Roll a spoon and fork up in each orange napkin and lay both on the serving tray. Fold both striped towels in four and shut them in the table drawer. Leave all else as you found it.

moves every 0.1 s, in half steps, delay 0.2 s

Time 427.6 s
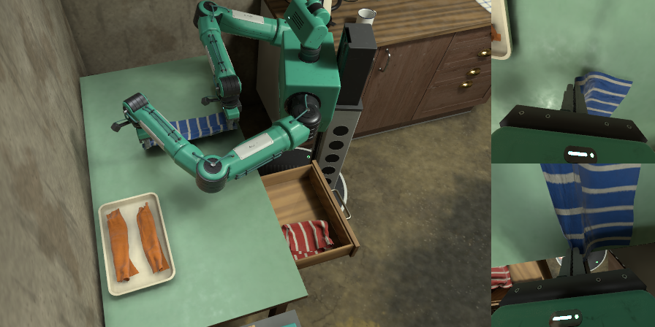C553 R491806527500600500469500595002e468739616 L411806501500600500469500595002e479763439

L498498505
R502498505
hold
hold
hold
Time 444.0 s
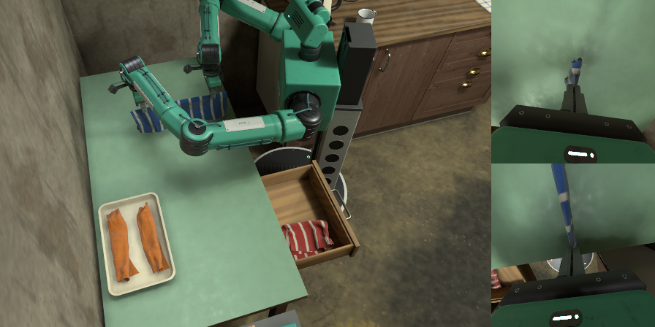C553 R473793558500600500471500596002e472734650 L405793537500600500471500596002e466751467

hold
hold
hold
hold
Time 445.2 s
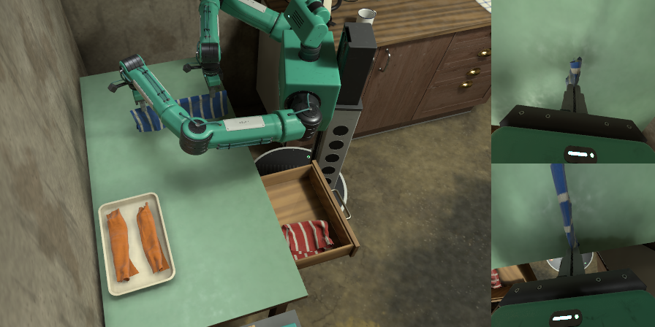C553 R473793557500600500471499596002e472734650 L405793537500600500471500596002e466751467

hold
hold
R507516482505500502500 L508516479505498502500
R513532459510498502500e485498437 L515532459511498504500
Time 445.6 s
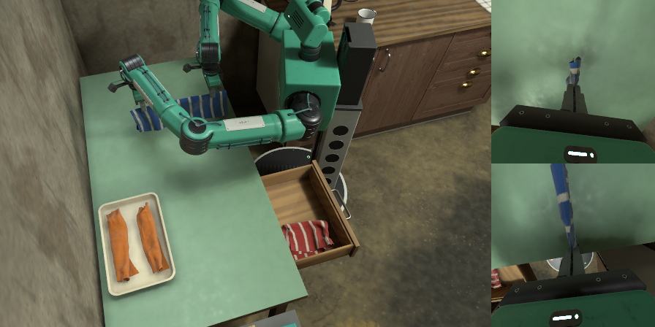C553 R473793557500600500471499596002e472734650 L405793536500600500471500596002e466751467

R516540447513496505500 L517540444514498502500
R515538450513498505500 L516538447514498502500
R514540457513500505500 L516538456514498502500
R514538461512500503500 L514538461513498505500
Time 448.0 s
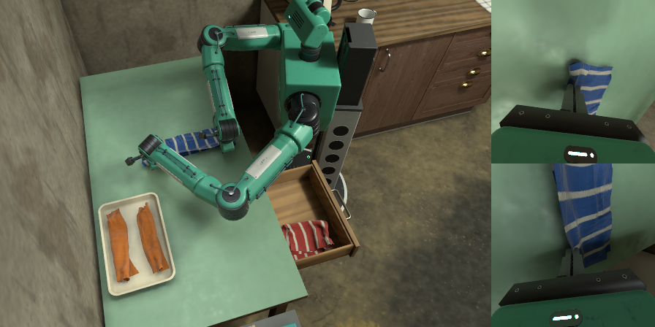C553 R483830522487591540472458586002e474746585 L415830500487591540472458586002e496777422

R503498501
R502498499 L503498501501500502500
R505494491503500501500e500522489 L504494494503500503500
R510490483507500501500e495556485 L506488484505500502500
R514490476508498503500e489606490 L508486479507500501500
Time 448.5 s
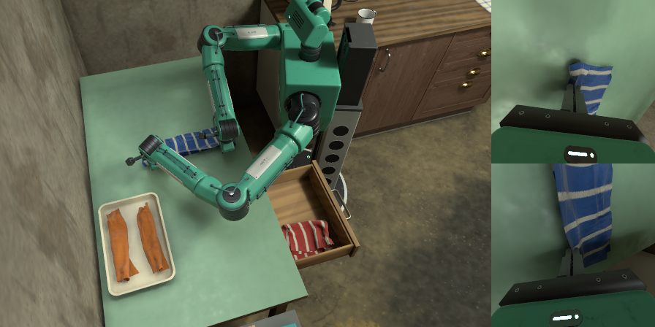C553 R483829521487590541472457586002e474747584 L416830500486590541473457586002e497777421

R509490481506500504500e490646493 L510488478507500501500e513502490
R507494490e497632497 L509496476505500502500e523498483
R502498499503502501500e503576497 L510500478505498502500
L509500485
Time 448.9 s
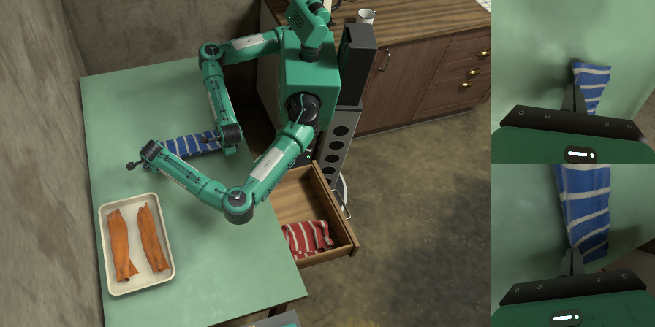C553 R485828517486589544473454584002e472771583 L417828495486588545473453584002e502777418

hold
hold
hold
R503498501
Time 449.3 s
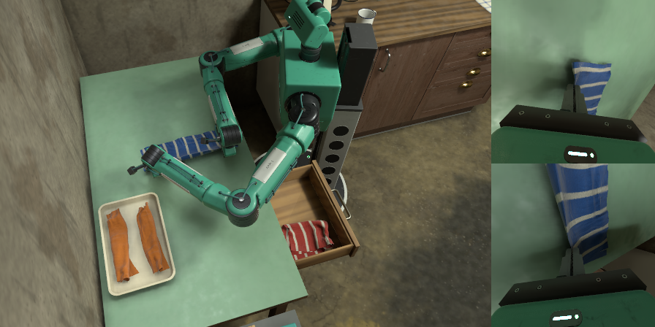C553 R485828517486588545473453584002e472774583 L418829493485587546473452583002e504777416

hold
hold
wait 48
R503506503496500500500e497498508 L501502502498502501500
R502514504493500499510e495492509 L500508504496502502510
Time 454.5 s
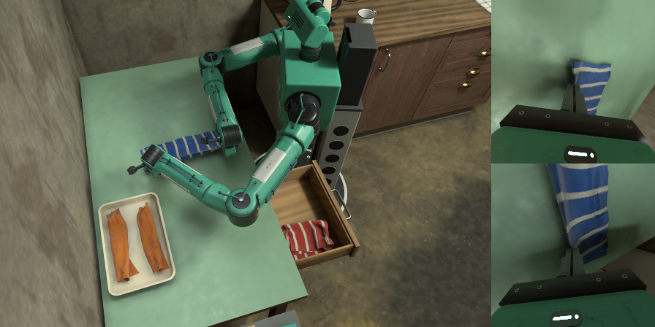C553 R485828517486588545473453584002e472774583 L418829493485587546473452583002e504777416

R502510504493500499508e495486509 L500506504498502501508
R501502502495500498510e498484501 L502502504500500500508
Re498482505 L503496501
R501498502497500499500e499480503 L504496500497500499511e498496501
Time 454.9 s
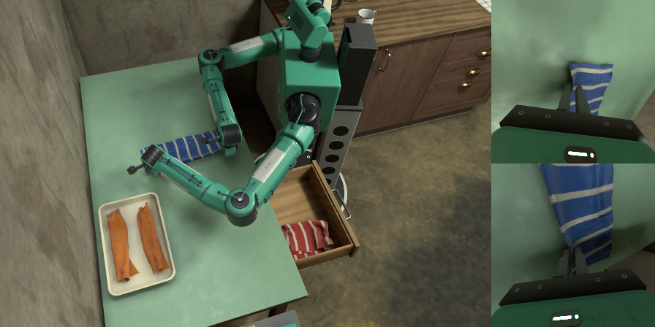C553 R485830517487590541472457586010e471771585 L418830493485588545474452584010e503777417

R502488499490500498500e496468511 L505488496495500498500e496496502
R503476497482500495500e491460524 L505476491493500499500
R505470496480500494500e490470526 L506470489490500498500
R505470496480500494506 L506468489489502496505
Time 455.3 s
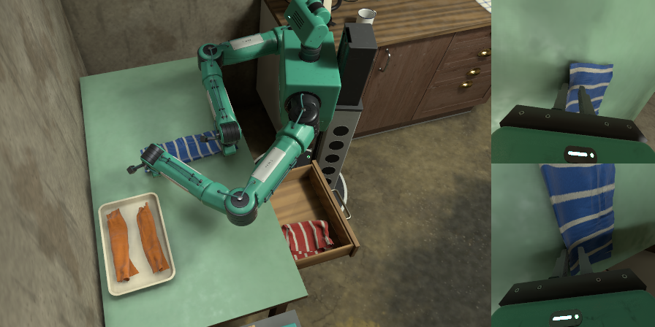C553 R485828517488593535471463589020e470765587 L418828492486589543473455585021e503776417

R502462499477494493500 L507462495482506495500
R497454503474490490504 L506452499475510493504
R493446505472488491500 L506444504473512494500
R496450506474490490500 L507446501475510493500
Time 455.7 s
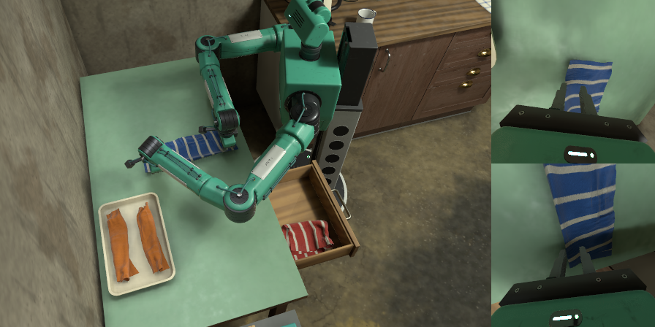C553 R485820516493598519466480592030e467763596 L419820490491594532475467591030e500771419

R499468503484494494500 L506466499482506495500
R501488502 L504486498
hold
hold
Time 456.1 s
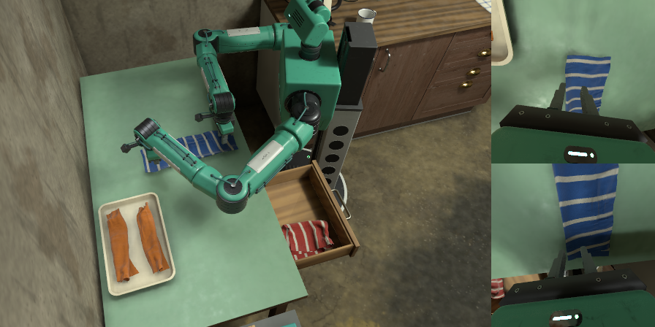C553 R484813517497600506461493592030e465763604 L420813490495598520478479595030e496767422

hold
hold
L502498505
R502500504 L501498506
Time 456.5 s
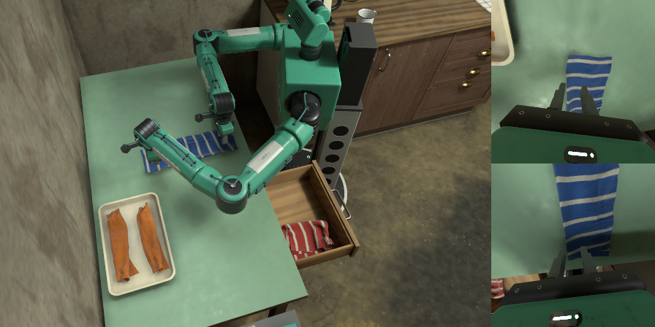C553 R484813517497600506461493592030e465763604 L420813490495598520478479595030e496767422

hold
hold
hold
R494478516497486499504 L514478507494514501504e492504508
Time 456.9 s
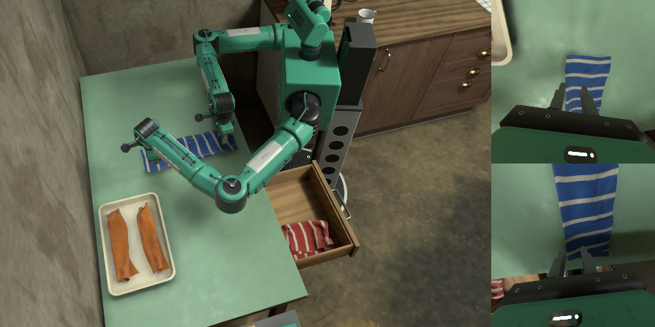C553 R484813517497600506461493592030e465763604 L420813490495598520478479595030e495767422

R482462534497472497505 L525462513488528499505e488494512
R466464557497466497500 L532462519488536499500e486486513
R454476570497466499500 L532476519490536502500
R450484575499466498500 L531486517490534502500
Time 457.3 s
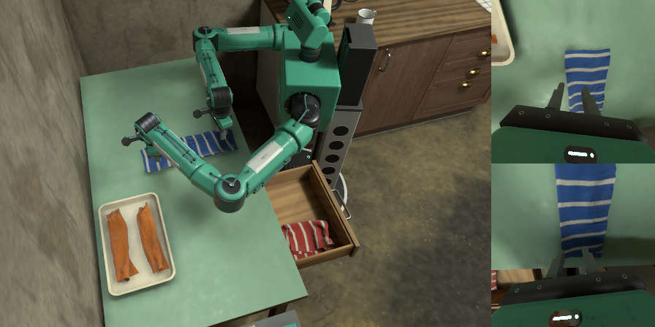C553 R480808523497600504447495585035e464762612 L424808492499599515494485599035e494765424

R450488575498466496503 L533488516492534501504
R450488575498466496500 L532486519492534501500
R450488575499466498500 L532486519492534501500
R450486575499466498500 L532484519492534501500
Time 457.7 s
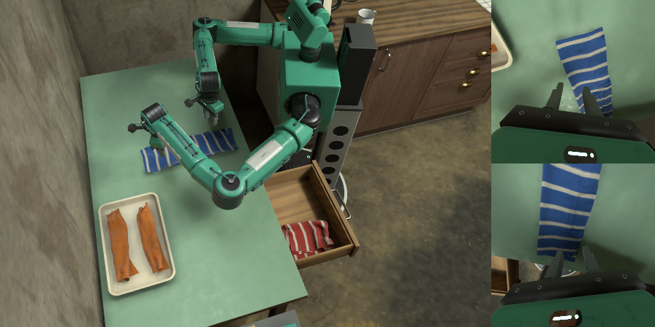C553 R469805538498600502428498569038e463763629 L430805496500600509519491598039e493764424

R450486575499466498504 L533486516492534501503
R450486575499466498500 L531486517492534501500
R452488574499464498500 L532486519493534503500
R452492565499466498500 L537490521495534502500
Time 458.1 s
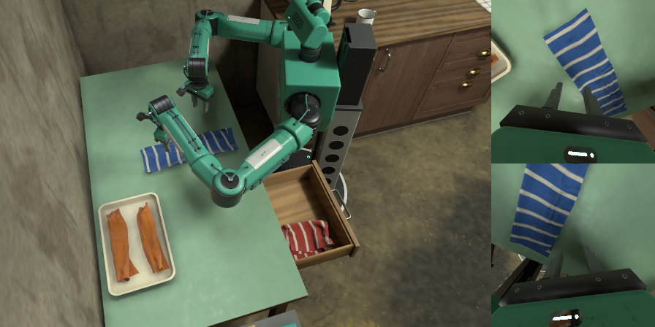C553 R458803553499600500413499549042e465764644 L436803499501600503542497591042e492762425

R455496552499466498500 L543496523498534501500e499490503
R456498544500466500500 L544498525500534500500e500496500
R454498544501466502503 L544498525500534500500e497498503
R454498544500466500500 L544498526500534500500
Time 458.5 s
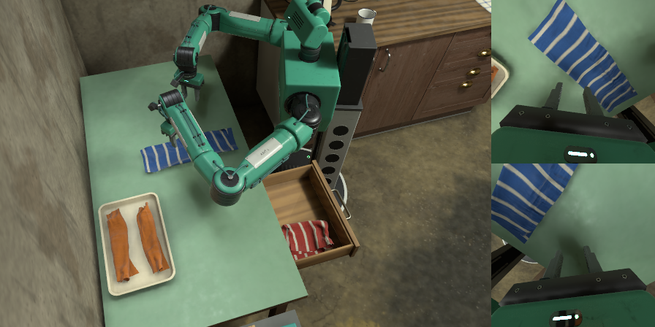C553 R447802565500600499403501526042e468765654 L444802503500600500563500577042e492761425

R455498546500468500500 L544498526500532500500
R457500545500468500500 L546498526500532500500
R457500545501466502500e507496521 L546498526500534500500
R454498544500466500500 L544498525500534500500e492498508
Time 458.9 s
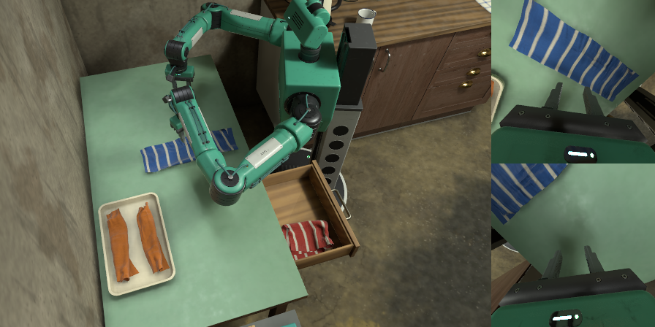C553 R437802574501600499400501502045e469766659 L453802509500600500580500560042e492761426

R454498544500466500503e506496515 L544498525500534500500e491508508
R457502545500466500500 L545500524499532498500e491508508
R459494540501470502500 L541494523500530500500
R475498528500480500500 L529498516500520500500
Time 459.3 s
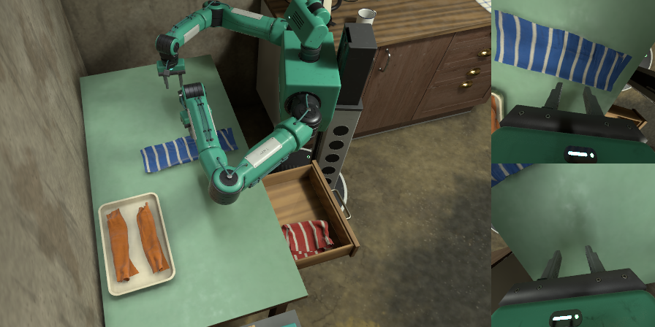C553 R427802583501600499403500477048e471765663 L462802514500600500592500539042e491761427

hold
hold
hold
hold
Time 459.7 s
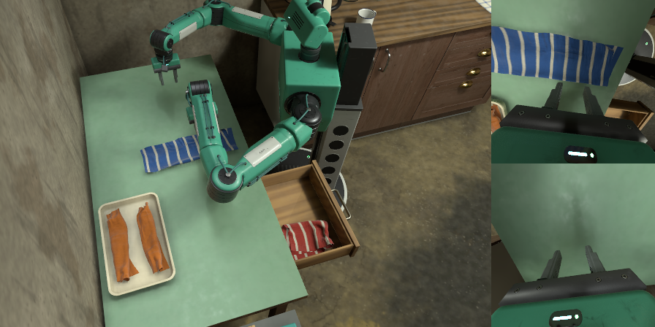C553 R424802586501600499405501469048e471765664 L465802516500600500595500530042e490761427

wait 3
R504498498 L502498499
hold
R502498499 L502498499
hold
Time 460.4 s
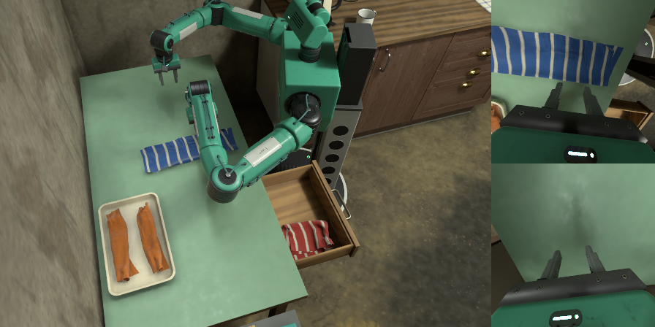C553 R424802586501600500405500469048e471765664 L465802515500600500595500530042e490761427

hold
L529514516
L556530532
L571538543499500503500
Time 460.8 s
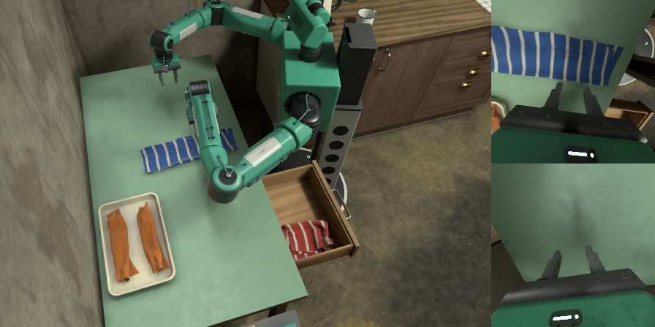C553 R424802586501600500405500469048e471765664 L467803516500600500595500530042e490761427

L571538543
L567540538499500503500
L558542533
L549540527
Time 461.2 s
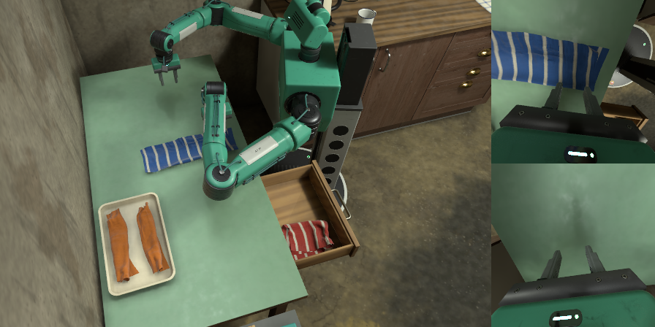C553 R424802586501600500405500469048e471765664 L481811525498600499595502530042e484764433

L538542522501500502500
L529542516499500503500
L521540513499500503500
L515534509
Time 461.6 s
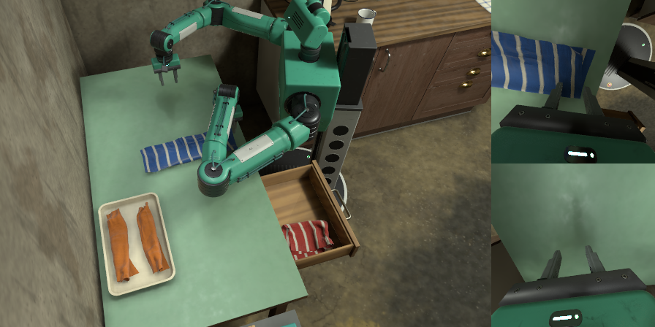C553 R424802586501600500405500469048e471765664 L489821529497600499595503530042e480769438

L509530505
L505526502e500510504
L503522501
L503512501
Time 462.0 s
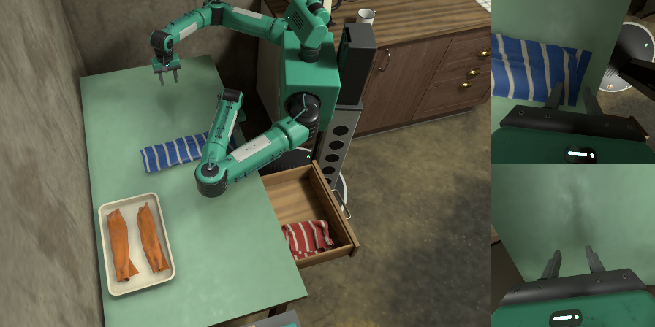C553 R424802586501600500405500469048e471765664 L491828531496600499595504530042e479773440

R503498501
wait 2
L503506501
L503512501
L503516501
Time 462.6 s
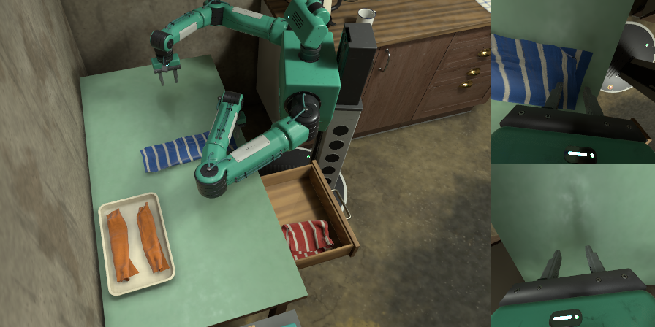C553 R424802586501600500405500469048e471765664 L491829531496600499595504530042e479773440

L503514501500500500497
L500510500
L500502500499500503496
L500500500
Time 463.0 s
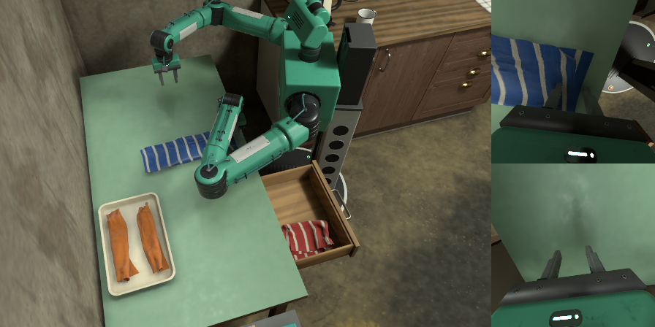C553 R424802586501600500405500469048e471765664 L491833531496600499595504530039e479775440

L498502501499500503494
L497500499
L497500499501500502494
L497502497499500503500
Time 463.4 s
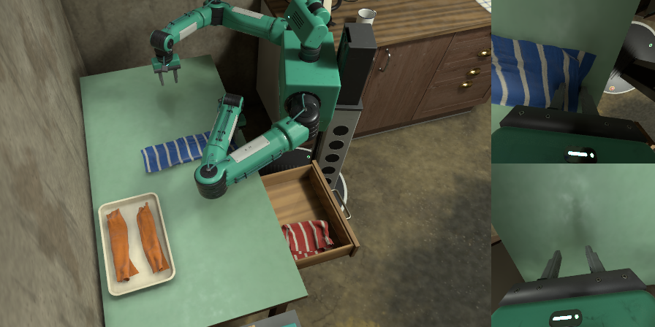C553 R424802586501600500405500469048e471765664 L490833531494600498595506530030e478775440

L497502497499500503495
L495500498499500503500
L495502498499500503494
hold
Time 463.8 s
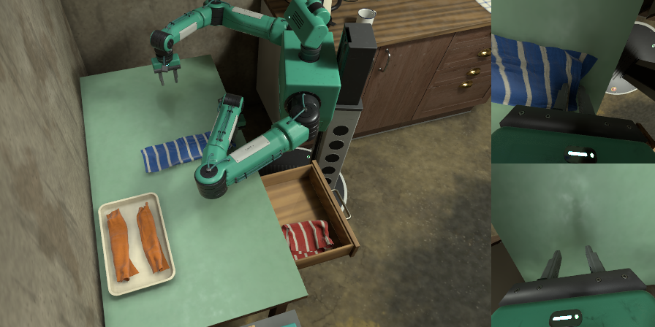C553 R424802586501600500405500469048e471765664 L489833530493600498595508530020e479775440

L497502499499500503495
L495502498
L495502498499500503496
L495502498497500503500
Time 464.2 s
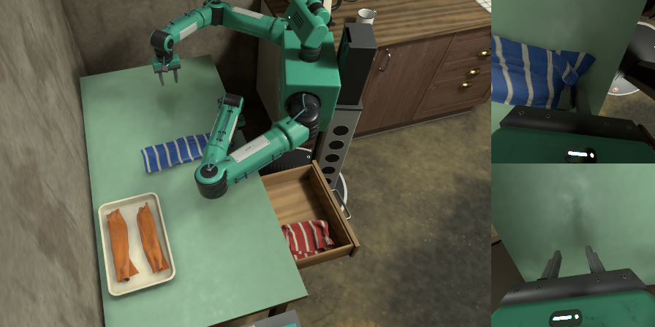C553 R424802586501600500405500469048e471765664 L488833530491600498595509530011e479775440

L497502499497500503497
L497502499
L497502499
L497502497499500503500
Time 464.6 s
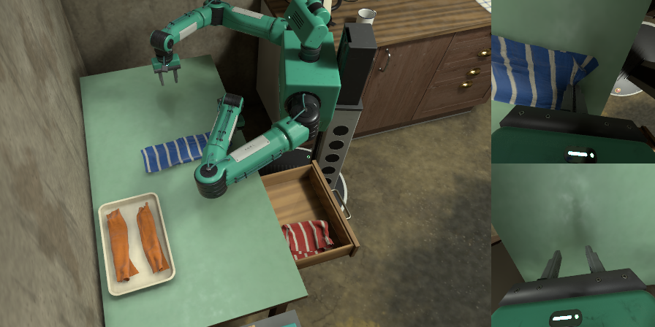C553 R424802586501600500405500469048e471765664 L487833530489599496595512530003e478775441

hold
hold
hold
hold
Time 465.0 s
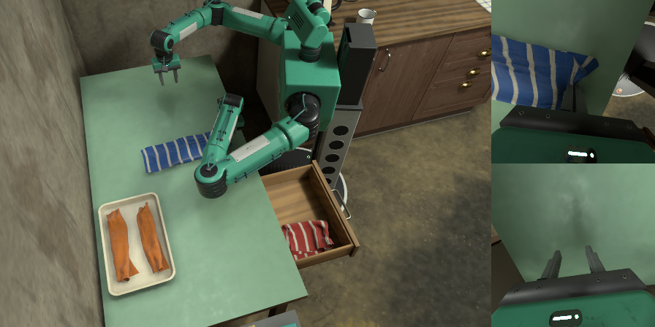C553 R424802586501600500405500469048e471765664 L487832529488599496595513530003e478774440

L489484496501500497500
L477466493502500495500
L465454489503500492500
L459450487503500492500
L452444486503500492500
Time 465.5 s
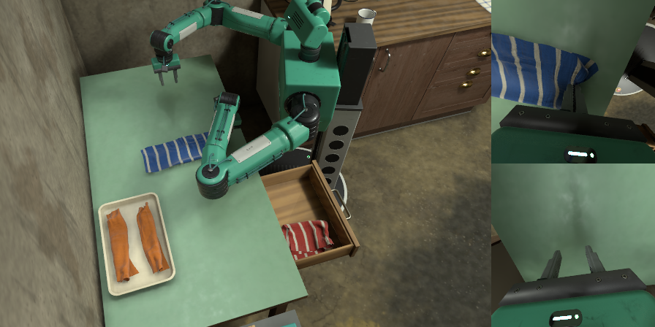C553 R424802586501600500405500469048e471765664 L482827528492600497595509530002e481771437

L449444483502500490500
L449446483502500490500
L452450484503500492500
L455454487503500492500
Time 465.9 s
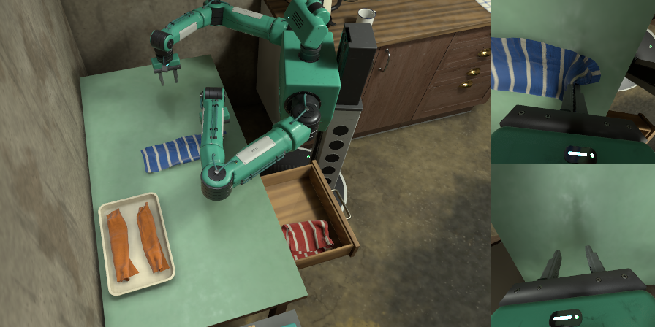C553 R424802586501600500405500469048e471765664 L472816524499600500595501530002e484766433

L458460488502500490500
L458462488503500488500e500486500
L455460487504500485500e499482503
L454458485504500485500e494490507
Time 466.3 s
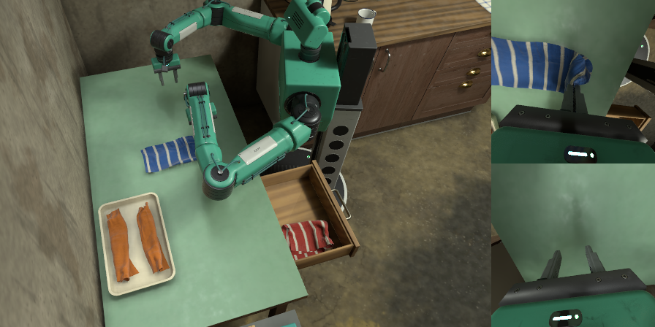C553 R424802586501600500405500469048e471765664 L462807521506600502595493530002e485763432

L457458486504500485500e491494510
L459460487505500487500
L465468489504500489500
L478478494
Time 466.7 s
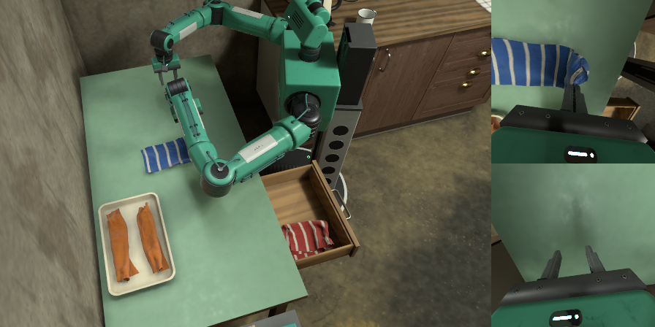C553 R424802586501600500405500469048e471765664 L453799518517598506594482529002e484761433

L493492499501500497500
hold
hold
hold
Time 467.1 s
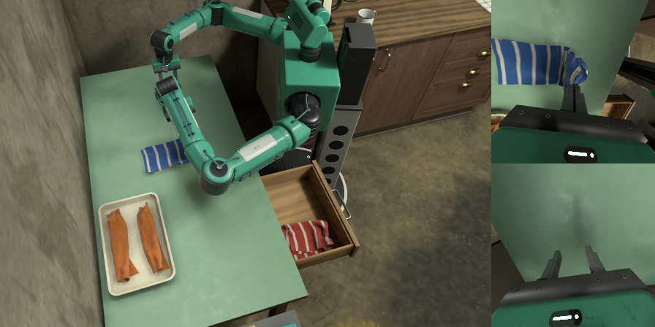C553 R424802586501600500405500469048e471765664 L449796517520598507593479529002e483760434

hold
hold
hold
hold
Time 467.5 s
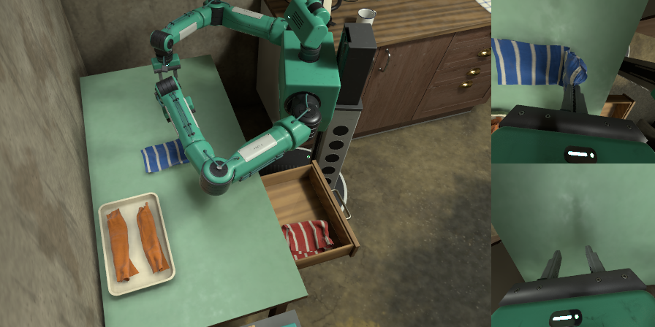C553 R424802586501600500405500469048e471765664 L449797517520598507593479529002e483760434

hold
hold
hold
hold
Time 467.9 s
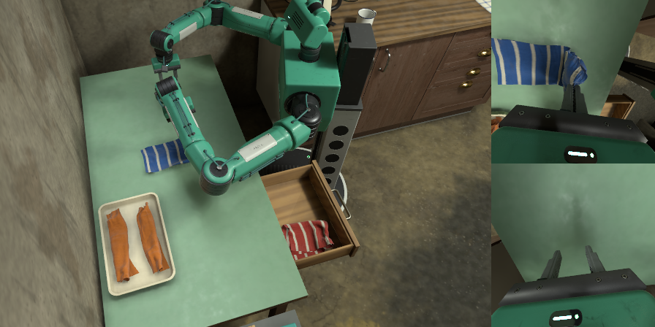C553 R424802586501600500405500469048e471765664 L449797517520598507593479529002e483760434

hold
hold
hold
hold
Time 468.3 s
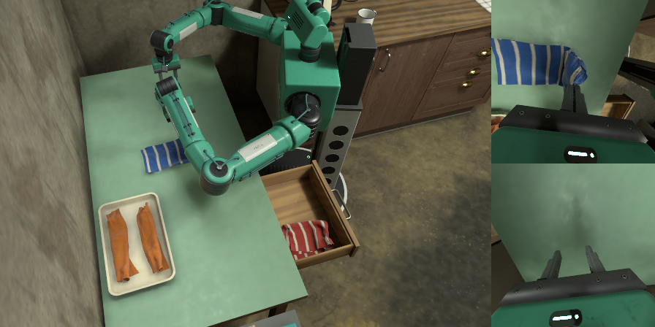C553 R424802586501600500405500469048e471765664 L449797517520598507593479529002e483760434

hold
L500500500
L487510495500500496500
L472522491502500490500
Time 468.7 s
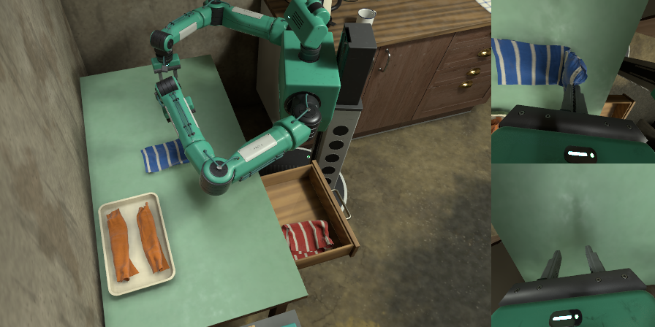C553 R424802586501600500405500469048e471765664 L449797517520598507593479529002e483760434

L461532486503500488500
L455536483505500487500
L450540481506500484500
L447542480505500482500
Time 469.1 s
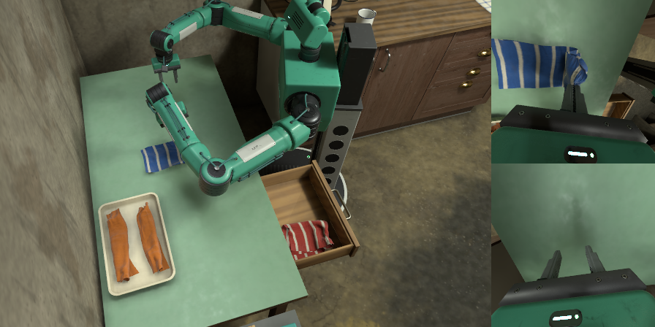C553 R424802586501600500405500469048e471765664 L442803514529595509591470529002e482765436

L445544480505500482500e476520530
L444546481505500482500
L444544481506500484500
L445544480505500482500
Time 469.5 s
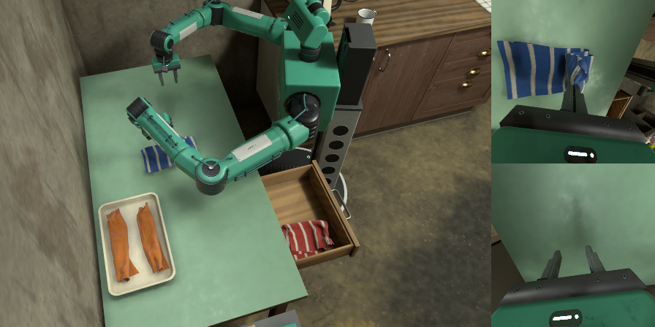C553 R424802586501600500405500469048e471765664 L430812510541590513586456527002e477769442

L450540481506500484500e471508548
L453536483504500485500e472498551
L459528485503498488500e471504554
L466524487502500490500e473508553
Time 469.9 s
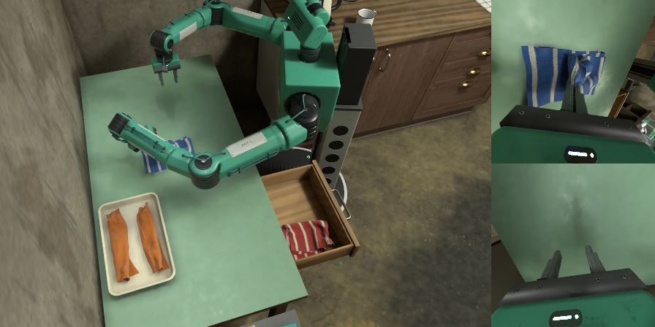C553 R424802586501600500405500469048e471766664 L419821505552583517580445525002e472772451

L471520489503500488500e472504560
L477518493504500483500e473504569
L485518496506502480500e466494583
L484512494506502484500e471480587
